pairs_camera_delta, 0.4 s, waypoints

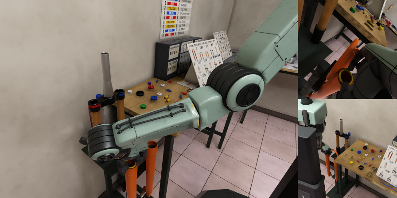R -65 244 596, -2 86 50, 52 -42 74, 21, tips 22 28 129, 23 83 131, 8 54 76, -14 51 67. Base. Camera 622, 3 -88 -48

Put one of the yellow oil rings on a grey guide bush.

position x=+0 y=+0 z=+0 rotation rx=+0.0 ry=-0.3 rz=-0.2 grip=-2 thumb thumb_x=-1 thumb_y=+0 thumb_z=+0 index index_x=+0 index_y=-1 index_z=+0 middle middle_x=+0 middle_y=+0 middle_z=+0 ring ring_x=+0 ring_y=-1 ring_z=+1 | base forward=+0 left=+0 turn_left=+0.0
